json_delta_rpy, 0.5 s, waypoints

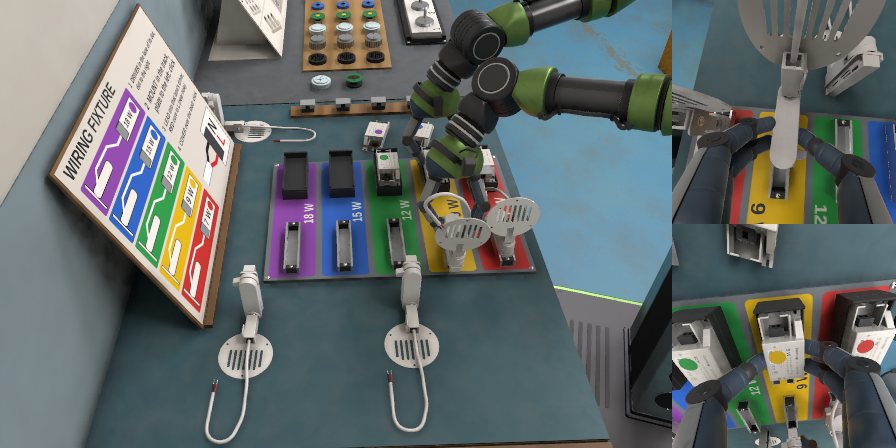R 459 65 54, -10 18 -98, -94 -33 4, 33, tips 0 -24 144, 12 26 146, -12 26 146. L 387 268 71, -16 47 -87, 95 33 0, 19, tips 0 20 145, 12 -17 145, -12 -17 146. Base. Camera 331 999 764, 24 -68 -69, -95 -31 -3

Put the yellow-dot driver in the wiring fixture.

{"right": {"position": {"x": -0.1, "y": -0.3, "z": -3.4}, "rotation": {"roll": -0.1, "pitch": 0.0, "yaw": 0.0}, "grip": 0.15, "thumb": {"thumb_x": 0.0, "thumb_y": 15.0, "thumb_z": -5.0}, "index": {"index_x": 0.0, "index_y": -14.0, "index_z": -4.0}, "middle": {"middle_x": 0.0, "middle_y": -14.0, "middle_z": -4.0}}, "left": {"position": {"x": -0.1, "y": -0.3, "z": 0.3}, "rotation": {"roll": 0.1, "pitch": 0.0, "yaw": 0.0}, "grip": 0.04, "thumb": {"thumb_x": 0.0, "thumb_y": -28.1, "thumb_z": -12.7}, "index": {"index_x": 0.0, "index_y": 26.3, "index_z": -13.4}, "middle": {"middle_x": 0.0, "middle_y": 24.0, "middle_z": -10.6}}}
